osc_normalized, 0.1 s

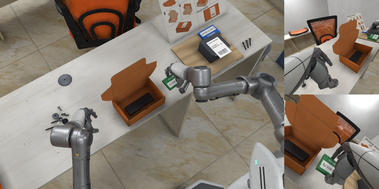R 651 -105 127, 11 1 -99, 99 11 12, 36, tips 13 14 134, 16 85 136, 7 49 68, -11 46 60. L 638 306 145, -15 -40 -90, -94 34 0, 31, tips 13 -18 134, 16 -83 136, 7 -47 80, -11 -44 71. Base. Camera 120 372 1302, 41 -24 -88, -52 -86 -1

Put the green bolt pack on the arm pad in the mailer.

[-0.036, 0.145, 0.000, -0.009, -0.007, -0.002, 0.60, 0.000, 0.000, 0.000, 0.000, 0.000, 0.000, 0.000, 0.000, 0.000, 0.000, 0.000, 0.000, 0.000, 0.000, 0.000, 0.000, 0.000, 0.000, 0.40, 0.000, 0.000, 0.000, 0.000, 0.000, 0.000, 0.000, 0.000, 0.000, 0.000, 0.000, 0.000, 0.000, 0.000, 0.000]
